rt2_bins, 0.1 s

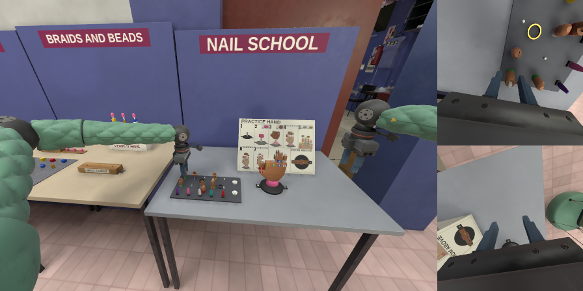R 811 -263 181, 0 0 -100, -97 -25 0, 53. L 707 434 46, 0 0 -100, -96 -27 0, 34. Camera 143 34 521, 84 32 -44, 35 -94 0

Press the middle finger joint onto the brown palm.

0 128 128 128 128 128 128 133 128 128 124 128 128 128 175
